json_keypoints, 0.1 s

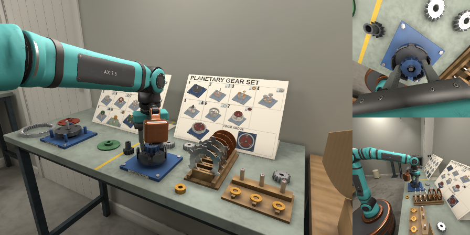R 662 -6 74, 0 0 -100, 70 -72 0, 55. Camera 104 -405 406, 83 45 -32, 47 -88 -1
{"arm": {"points": [662.7, -6.5, 193.7, 636.3, 20.4, 73.8, 688.5, -33.2, 73.6]}}

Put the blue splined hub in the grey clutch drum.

{"arm": {"points": [662.5, -6.4, 173.1, 640.3, 16.2, 53.2, 684.2, -29.0, 53.0]}}
